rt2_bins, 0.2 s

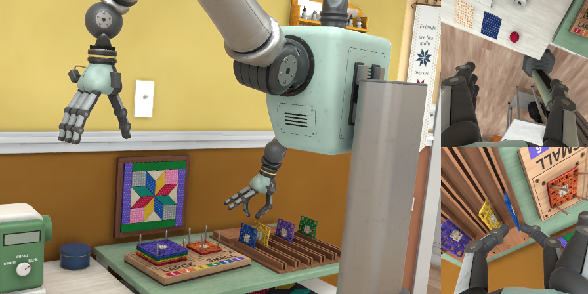R 478 -362 146, 21 11 -97, 53 82 21, 18, tips 0 -18 145, 23 102 129, 0 17 146, -23 103 129. L 341 444 484, 0 0 -100, 0 -100 0, 126, tips 0 76 145, 23 -74 147, 0 -74 147, -23 -74 147. Base. Camera -561 1167 635, 61 -78 -14, -78 -63 8

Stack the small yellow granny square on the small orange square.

0 125 107 128 120 142 151 217 128 128 128 128 128 128 128 128 128 128 128 128 128 128 128 128 128 128 0 128 128 128 128 128 128 128 128 128 128 128 128 128 128 128
